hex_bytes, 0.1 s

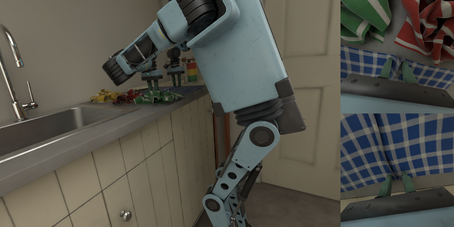R 31 140 1214, 0 100 0, -85 0 52, 28. L -106 140 980, 0 100 0, -86 0 52, 28. Base. Camera 1064, -3 26 96, 99 12 0

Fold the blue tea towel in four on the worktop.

800800800800800800BEA801807806800800800BEE800800800
